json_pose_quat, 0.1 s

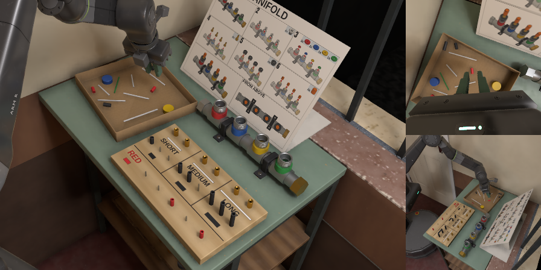R 758 93 86, 34 4 -94, 7 -100 -1, 19. Base. Camera -67 -443 855, 63 29 -72, 47 -88 7
{"arm": {"position": [0.758, 0.093, 0.086], "rotation": [0.013, -0.984, -0.032, -0.175], "gripper": 0.019}, "base": [0.000, 0.000, 0.000]}

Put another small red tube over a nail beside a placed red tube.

{"arm": {"position": [0.761, 0.101, 0.056], "rotation": [0.008, -0.975, -0.043, -0.217]}}
